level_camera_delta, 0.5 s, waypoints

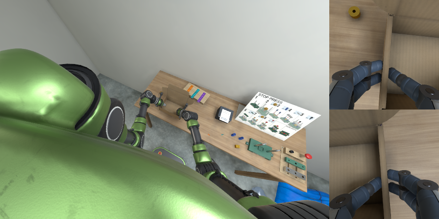R 159 895 398, 20 91 37, 88 0 -47, 4, tips 0 -10 145, 12 12 146, -12 12 146. L -27 895 496, 20 90 38, 89 0 -47, 4, tips 0 12 144, 12 -9 146, -12 -9 146. Base. Camera 981, 0 90 44, 100 0 0

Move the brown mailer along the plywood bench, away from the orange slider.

R403499545500500501496t500515492i500488495m500488495 L403500547500501500496t500486493i500512495m500512495 B500500500
